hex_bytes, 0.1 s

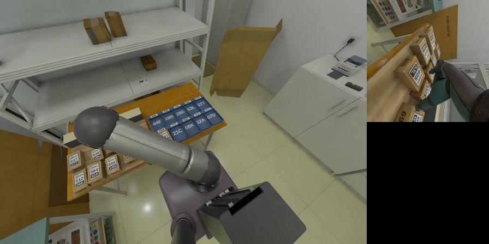R -336 761 305, -27 79 55, -89 0 -45, 64, tips 15 -7 124, 15 100 126, 7 43 74, -10 40 66, -21 39 59. Base. Camera 1618, 0 83 56, 100 0 0

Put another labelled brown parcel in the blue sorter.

80782A80C800800800572800800800800800800800800800800800800800800800800800800
